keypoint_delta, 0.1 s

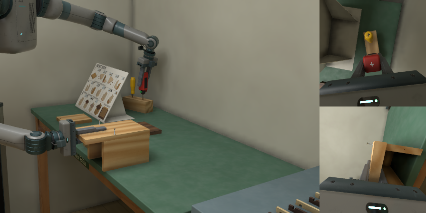R -210 470 1422, 84 0 55, 0 100 0, 18. L -90 432 2250, -20 97 17, 63 0 77, 42. Base. Camera 599, 1 25 97, 100 -3 0

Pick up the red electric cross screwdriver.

R500501500499513500500478500 L499450499495499493508500508 B500500500
